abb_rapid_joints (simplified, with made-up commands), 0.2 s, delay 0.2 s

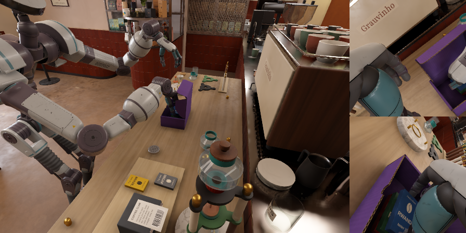R joints 77 10 -62 88 49 -64 -25, 747 215 68, 34 -4 -94, 13 99 1, 57, tips 21 5 153, 22 108 155, 9 56 79. L joints 57 48 -3 116 57 -96 10, 683 380 304, 9 0 -100, -96 27 -9, 68, tips 22 -14 153, 30 -102 154, 6 -102 155. Torso joints 483. Base. Camera 853 -775 693, -9 82 -57, 99 12 1
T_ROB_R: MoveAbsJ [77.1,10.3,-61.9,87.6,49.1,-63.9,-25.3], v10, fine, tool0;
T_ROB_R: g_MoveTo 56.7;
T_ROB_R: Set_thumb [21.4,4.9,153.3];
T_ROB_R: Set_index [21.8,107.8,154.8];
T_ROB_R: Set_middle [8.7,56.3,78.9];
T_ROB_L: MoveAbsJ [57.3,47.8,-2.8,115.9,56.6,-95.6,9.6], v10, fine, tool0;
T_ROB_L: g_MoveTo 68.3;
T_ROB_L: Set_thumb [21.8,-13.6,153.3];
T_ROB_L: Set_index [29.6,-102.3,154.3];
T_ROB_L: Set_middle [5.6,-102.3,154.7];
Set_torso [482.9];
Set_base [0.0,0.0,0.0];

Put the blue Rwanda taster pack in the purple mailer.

T_ROB_R: MoveAbsJ [76.1,10.4,-62.3,86.7,48.6,-62.5,-26.1], v20, fine, tool0;
T_ROB_R: g_MoveTo 41.6;
T_ROB_R: Set_thumb [23.0,13.8,154.2];
T_ROB_R: Set_index [22.1,99.6,155.3];
T_ROB_R: Set_middle [8.7,56.4,78.9];
T_ROB_L: MoveAbsJ [57.3,47.8,-2.8,115.8,56.6,-95.6,9.6], v10, fine, tool0;
T_ROB_L: g_MoveTo 68.6;
T_ROB_L: Set_thumb [21.7,-13.5,153.3];
T_ROB_L: Set_middle [6.2,-102.1,154.2];
